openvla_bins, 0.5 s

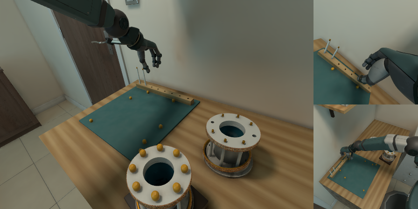R -22 -159 670, 19 74 64, 62 -60 51, 31, tips 15 24 125, 21 70 125, 4 70 125. Base. Camera 425, -13 -81 -57

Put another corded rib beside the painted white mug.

93 95 199 124 107 110 83 128 128 128 128 128 128 128 128 128 128 128 128
